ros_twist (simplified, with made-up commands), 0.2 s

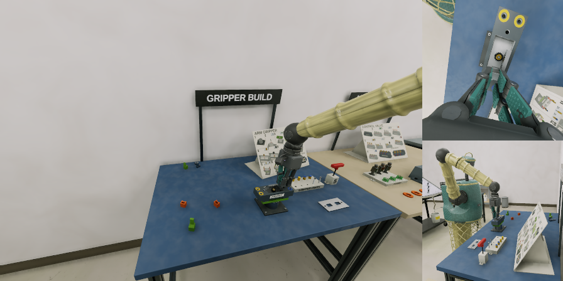R 652 -353 139, -1 0 -100, 98 17 -1, 13. Base. Camera 143 -4 560, 92 -3 -39, -3 -100 0

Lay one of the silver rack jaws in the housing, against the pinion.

twist: {linear: {x: 0.000, y: 0.001, z: -0.006}, angular: {x: -0.02, y: 0.00, z: 0.00}}
gripper: {position: 0.000}
cmd_vel: {linear: {x: 0.000, y: 0.000}, angular: {z: 0.00}}
